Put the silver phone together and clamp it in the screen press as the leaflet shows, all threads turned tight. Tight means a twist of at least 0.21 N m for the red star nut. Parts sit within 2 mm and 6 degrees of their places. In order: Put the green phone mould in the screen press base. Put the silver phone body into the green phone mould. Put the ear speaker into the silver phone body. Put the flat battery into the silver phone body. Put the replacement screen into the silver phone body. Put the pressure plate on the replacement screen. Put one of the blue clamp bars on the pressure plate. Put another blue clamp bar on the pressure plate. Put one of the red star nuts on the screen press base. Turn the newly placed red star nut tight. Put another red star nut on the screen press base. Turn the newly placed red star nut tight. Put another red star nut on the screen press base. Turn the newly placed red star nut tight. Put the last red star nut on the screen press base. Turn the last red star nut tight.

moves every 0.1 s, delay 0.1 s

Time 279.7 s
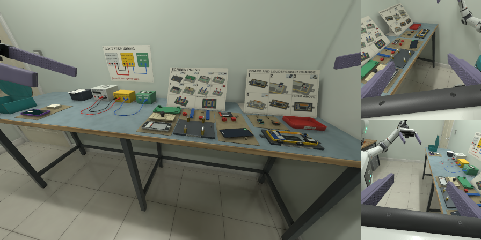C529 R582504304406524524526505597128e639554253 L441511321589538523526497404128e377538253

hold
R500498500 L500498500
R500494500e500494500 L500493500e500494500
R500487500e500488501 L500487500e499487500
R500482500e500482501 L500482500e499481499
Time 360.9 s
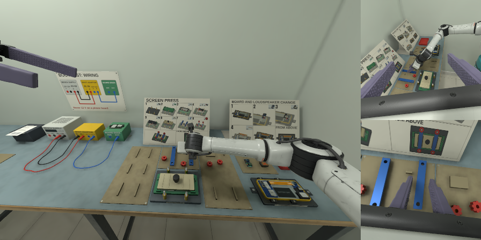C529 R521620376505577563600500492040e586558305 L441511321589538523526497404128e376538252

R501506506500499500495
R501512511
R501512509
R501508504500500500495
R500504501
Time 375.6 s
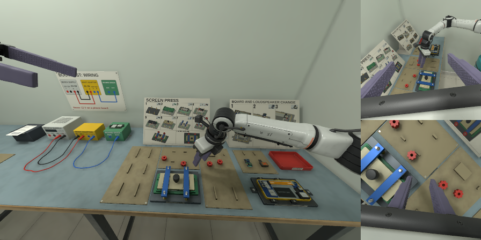C529 R529610352483596524581500558043e605547298 L441511321589538523526497404128e376538252

R533508512493485493500
R533508512493485493500
R533508513494484493500
R533509513495484492500
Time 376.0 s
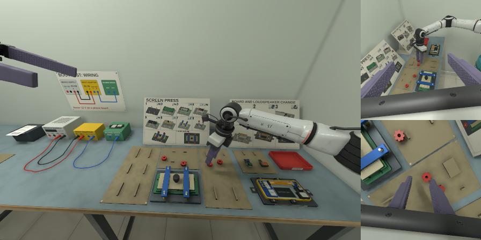C529 R544613357488599509566501575043e606547298 L441511321589538523526497404128e376538252

R532510512495485492500
R529511512496487492500
R521510509498491494500
R511508505499495497500
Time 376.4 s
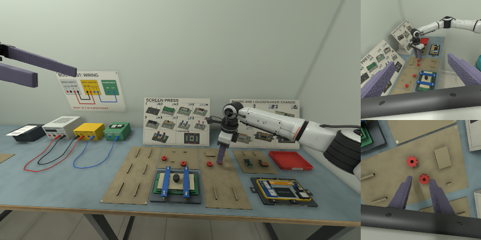C529 R556617362497600501550501587043e602548300 L441511321589538523526497404128e376538252

R504504502
R501501500
R500500500
hold
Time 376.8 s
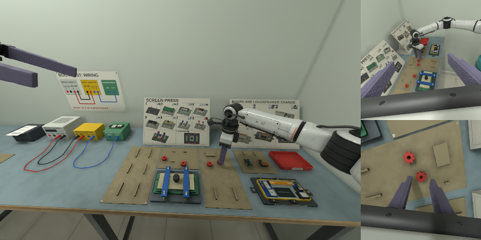C529 R559619363500600500546500589043e601548301 L441511321589538523526497404128e376538252

R500501500500500500495
R497508501e496498503
R494514503e493503503
R495513503e495507501
R498509501e498502501
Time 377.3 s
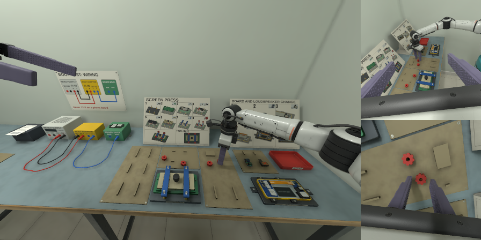C529 R557622363500600499546501589043e599549301 L441511321589538523526497404128e376538252

R500505500501500500495e501501500
R500501500
hold
hold
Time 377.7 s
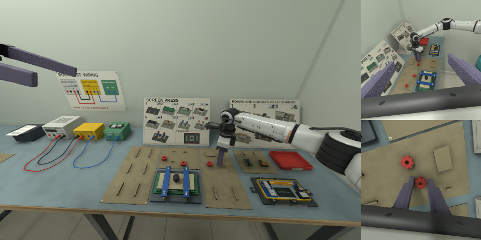C529 R557625364500600500546500589033e599549302 L441511321589538523526497404128e376538252

R500500500500500500495
hold
R500500500500500500495
hold
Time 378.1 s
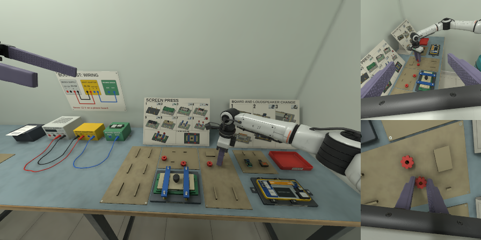C529 R557625364500600500546500589028e599550302 L441511321589538523526497404128e376538252

R500500500500500500495
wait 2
R500488500
R499476500500498500500
R495471497500493500500
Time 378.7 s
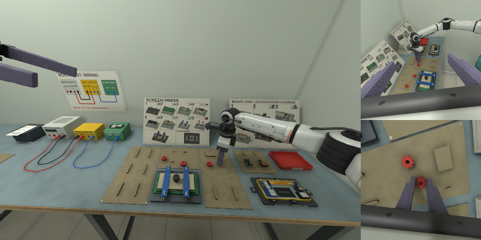C529 R557623364500600500546500589026e599549301 L441511321589538523526497404128e376538252

R489474492499485499500
R479480487499472499500
R470487482500461500500
R467491479500457500500
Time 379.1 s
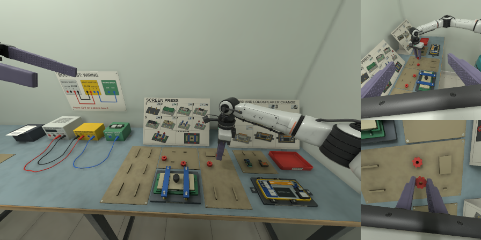C529 R552612360500600500522500598026e599544302 L441511321589538523526497404128e376538252

R467493479499456500500
R466494479499455500500
R466495479499455500500
R467495479499456500500
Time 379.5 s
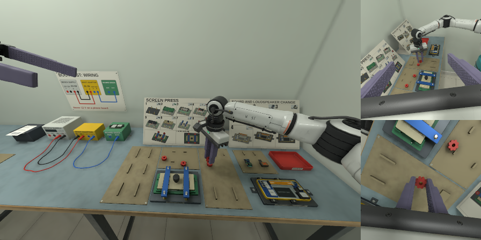C529 R537609351500600500455500589026e595543304 L441511321589538523526497404128e376538252

R467495479500456500500
R467496480500455501500
R467497480499455501500
R466498479499455500500
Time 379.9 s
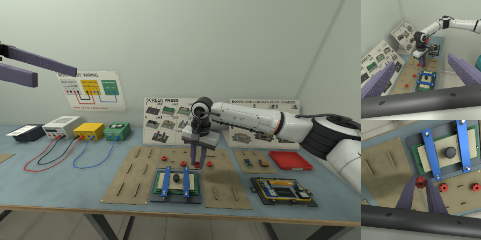C529 R522606342500600501408500540026e588542306 L441511321589538523526497404128e376538252

R466498479500455500500
R467498479500455500500
R467499479500456501500e475497504
R466500479500456501500e474497503
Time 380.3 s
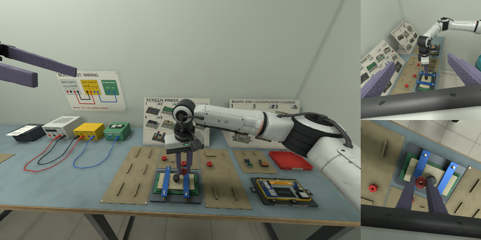C529 R507606333500600500404500472026e578542309 L441511321589538523526497404128e376538252

R467502479500456500500
R470504481500459500500
R475505484500465501500
R483506490500477501500
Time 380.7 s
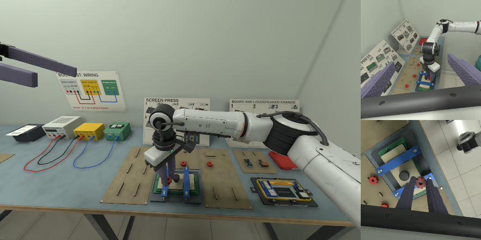C529 R492606324500600500442500418026e566542310 L441511321589538523526497404128e377538252

R491507495500488500500
R497504498500495500500
hold
hold
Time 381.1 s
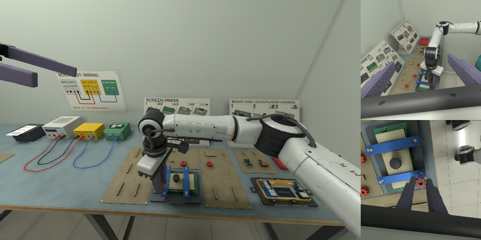C529 R487609321500600500463500407026e562543310 L441511321589538523526497404128e377538252

R504502499
R507504497
R506505497
R504504498
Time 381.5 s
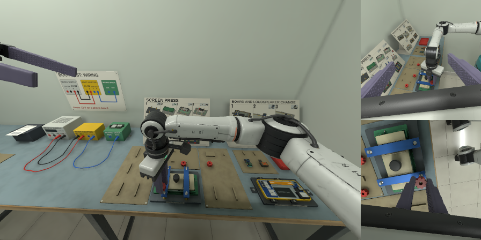C529 R489609320500600500463500407026e563543310 L441511321589538523526497404128e376538252

R502504499
R501504500
R500505500
R500505500
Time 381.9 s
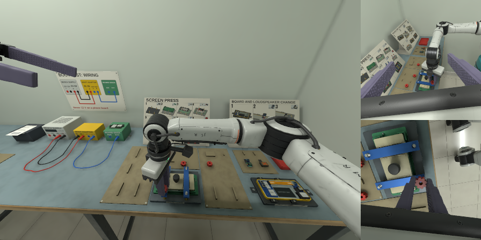C529 R490611320500600500463500407026e565544310 L441511321589538523526497404128e376538252

R500505500
R500504500
hold
hold
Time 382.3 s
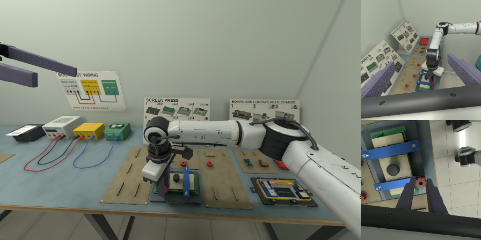C529 R490613320500600500463500407026e564545310 L441511321589538523526497404128e376538252

R500502500500522500500
R500502500500545500500
R500502500500552500500
R500502500500553500500
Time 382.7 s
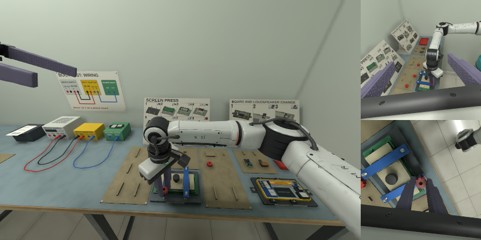C529 R490613320500600500427500431026e564546310 L441511321589538523526497404128e376538252

R500502500500553500500
R500502500500553500500
R500501500500554500500
R500501500500554500500
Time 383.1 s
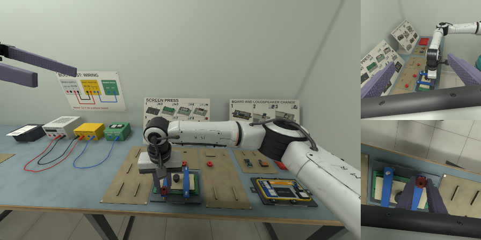C529 R490613320500600500400500505026e564546310 L441511321589538523526497404128e376538252

R501501500500553500500
R501501500500552500500
R501501500500552500500
R501501500500553500500
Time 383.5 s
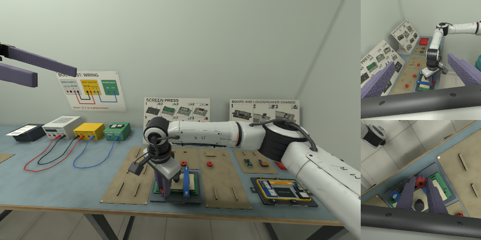C529 R490613320500600500435500576026e565546310 L441511321589538523526497404128e377538252

R501501500500553500500
R501501500500553500500
R501501500500552500500
R501501500500552500500
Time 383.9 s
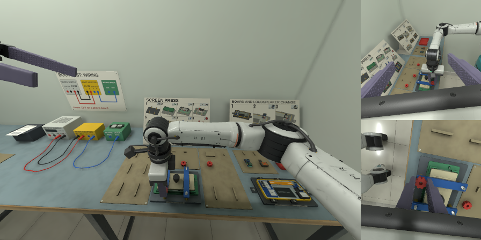C529 R490613320500600500511500599026e564547310 L441511321589538523526497404128e377538252

R501501500500553500500
R501501500500553500500
R501501500500552500500e501499500
R501501499500552500500
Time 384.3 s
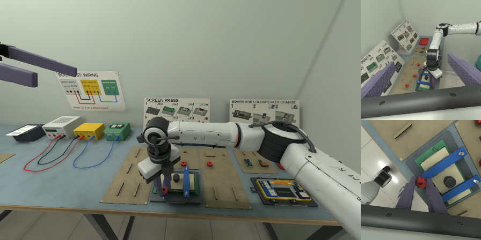C529 R490613320500600500579500561026e564548310 L441511321589538523526497404128e377538252

R501501499500553500500
R501501499500553500500
R501501499500552500500
R500501499500552500500
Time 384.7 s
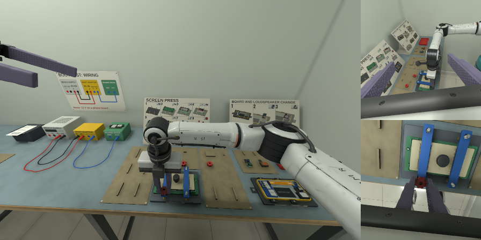C529 R490614320500600500599500485026e564548310 L441511321589538523526497404128e376538252

R500501499500553500500
R500501499500553500500
R500501499500552500500
R500501499500549500510
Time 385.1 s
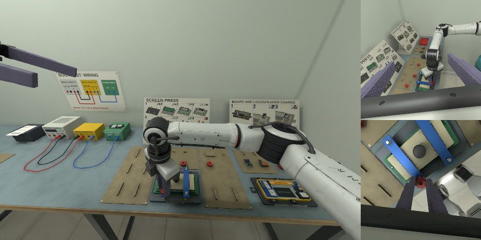C529 R490614320500600500557500418026e564548310 L441511321589538523526497404128e376538252

R500501500500532500505
R500501500500514500508
hold
R500500500500497500500
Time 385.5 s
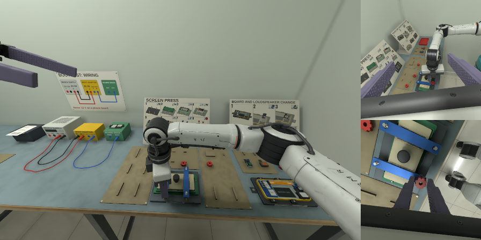C529 R490614320500600500520500402031e564549310 L441511321589538523526497404128e376538252

R500499500500477500500
R500499500500456500500
R500500500500447500500
R500500500500446500500
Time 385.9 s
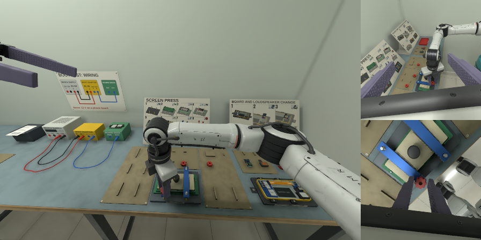C529 R490614320500600500552500415034e564549310 L441511321589538523526497404128e376538252

R500500500500446500500
R500500500500445500500
R500500500500445500500
R500500500500446500500
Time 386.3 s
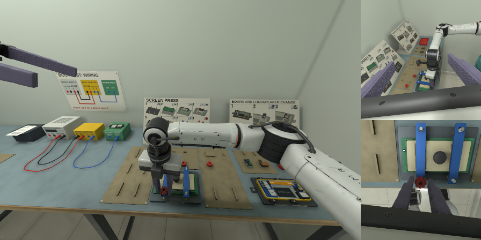C529 R490614320500600500600500492034e564548310 L441511321589538523526497404128e376538252

R500500500500446500500
R500500500500446500500
R500500500500446500500
R500500500499446500500
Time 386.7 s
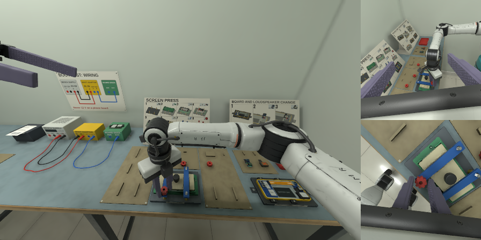C529 R490614320500600500573500568034e564547310 L441511321589538523526497404128e376538252

R500500500499446500500
R499500500500445500500
R499500500500445500500
R500500500500446500500
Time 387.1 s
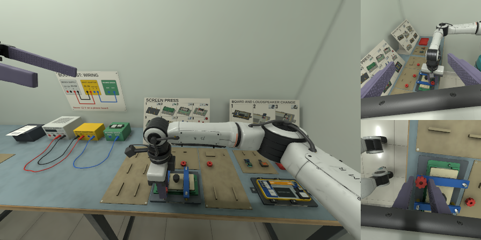C529 R490614320500600500497500600034e564547310 L441511321589538523526497404128e376538252

R500500500500446501500
R500500500500446500500
R500500500500446500500
R500500500500446500500
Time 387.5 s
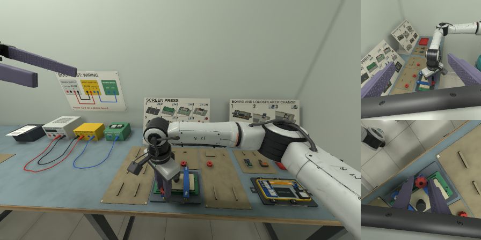C529 R490614320500600500424500565034e564547310 L441511321589538523526497404128e376538252

R500500500500446500500
R500500500500445500500
R500500500500445499500
R500500500500446499500
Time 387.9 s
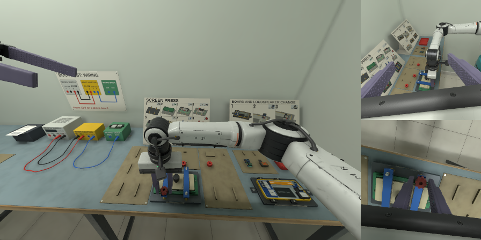C529 R490614320500600500401500487034e565546310 L441511321589538523526497404128e376538252

R500500500500446500500
R501500500500449500495
R501501500500464500500
R500502500500482500500
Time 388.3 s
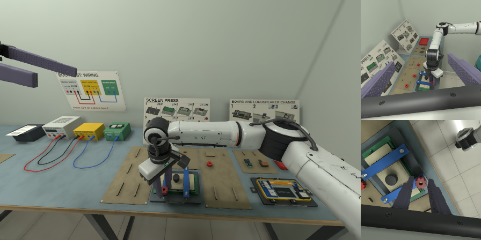C529 R490614320500600500433500425034e565546310 L441511321589538523526497404128e376538252

R500501500500493500500
R500500500500498500495
R500500500
R500500500500500500495
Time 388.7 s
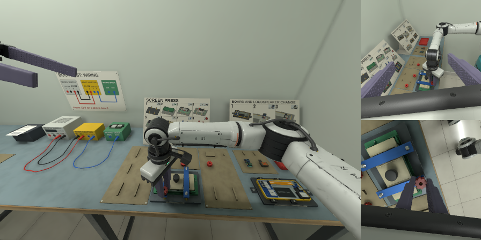C529 R490614320500600500447500415026e565546310 L441511321589538523526497404128e376538252

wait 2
R500500500500524500500
R500500500500547500500
R500500500500554500504
R500500500500554500500
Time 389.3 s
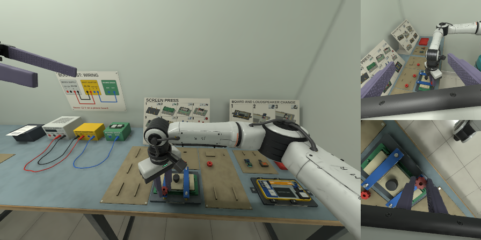C529 R490614320500600500415500447026e565546310 L441511321589538523526497404128e376538252

R500500501500554500500
R500500501500554500500
R500500501500554500500
R501500501500555500500
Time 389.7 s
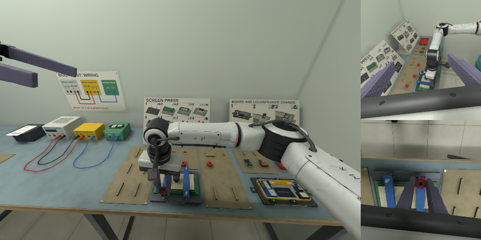C529 R490614320500600500404500527026e564547310 L441511321589538523526497404128e376538252

R501500501500555500500
R501500500500554500500
R501500500500554500500
R501500500500555500500
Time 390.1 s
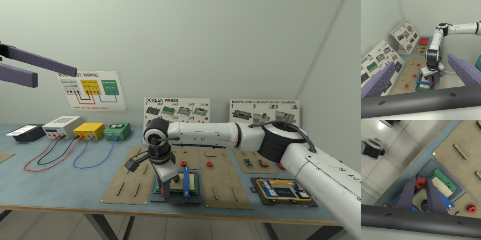C529 R490614320500600500456500590026e564547310 L441511321589538523526497404128e377538252

R501500500500555500500
R501500500500554500500e501498500
R501500500500554500500
R501500500500554500500
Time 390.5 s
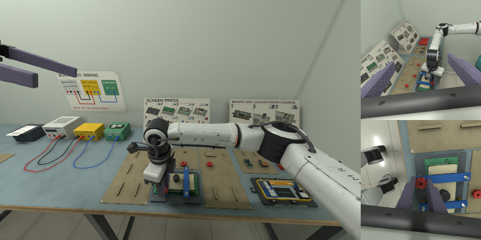C529 R490615320500600500537500593026e564548310 L441511321589538523526497404128e376539252

R501500500500555500500
R501500499500555500500
R501499499500554500500
R501499499500554500500
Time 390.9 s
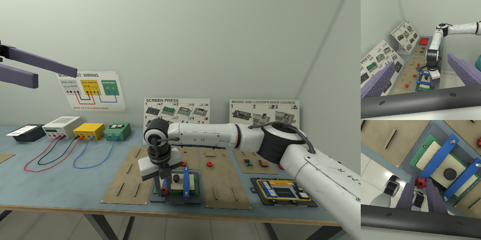C529 R490615320500600500594500534026e564548310 L441511321589538523526497404128e376539252

R501499499500554500500
R500499499500554500500
R500499499500555500500
R500499499500555500500
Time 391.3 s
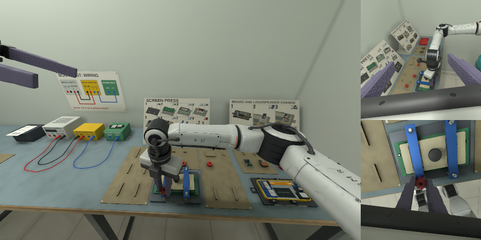C529 R490615320500600500588500453026e564549310 L441511321589538523526497404128e376539252

R500499499500554500500
R500499499500551500510
R500499499500536500505
R500499500500519500508
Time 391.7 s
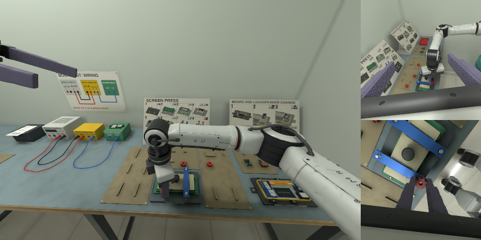C529 R490615320500600500529500404026e564550309 L441511321589538523526497404128e376539252

hold
R500500500500498500500
R500500500500477500500
R500500500500456500500
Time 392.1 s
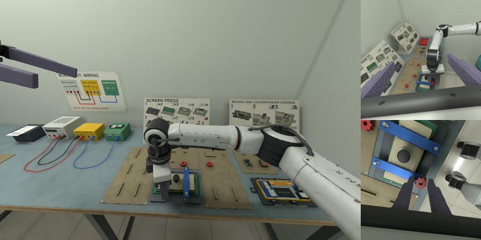C529 R490615320500600500526500403034e564550309 L441511321589538523526497404128e376539252

R500500500500447500500
R500500500500446500500
R500500500500446500500
R500500500500445500500
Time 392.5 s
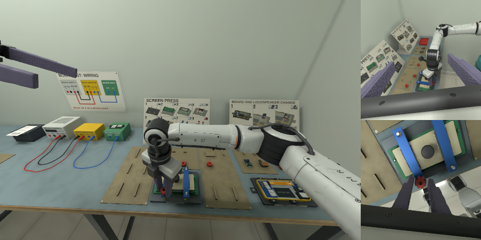C529 R490615320500600500587500451034e564549310 L441511321589538523526497404128e376539252

R500500500500445500500
R500500500500446500500
R500500500500446500500
R500500500500446500500
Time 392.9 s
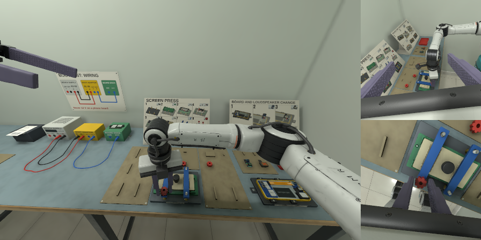C529 R490614320500600500594500533034e564548310 L441511321589538523526497404128e376539252

R500500500500446500500
R500500500500446500500
R500500500500445500500
R500500500500445500500
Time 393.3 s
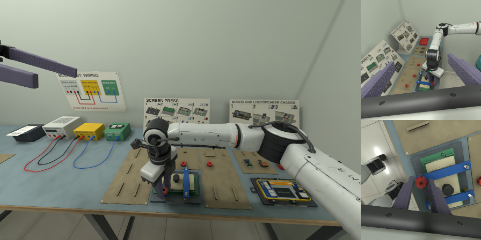C529 R490615320500600500549500587034e564548310 L441511321589538523526497404128e376539252

R500500500500446500500
R500500500500446500500
R500500500500446500500
R500500501499446500500
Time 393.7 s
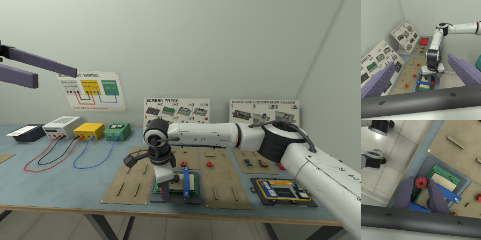C529 R490615320500600500457500590034e564547310 L441511321589538523526497404128e376539252

R500500500499446500500
R500500500500446500500
R500500500500445500500
R500500500500445500500
